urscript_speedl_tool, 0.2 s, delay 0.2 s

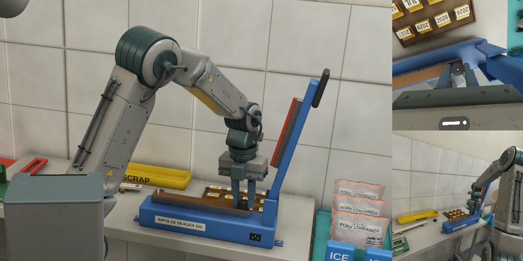R 150 660 1224, 9 100 -2, 91 -9 -40, 26. Base. Camera 1602, 2 36 93, 100 -5 0

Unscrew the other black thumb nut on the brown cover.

speedl(in_tool([0.001, -0.004, -0.001, -0.02, -0.01, -1.95]), a=5)
rq_move(254)
set_base([0.000, 0.000, 0.00])
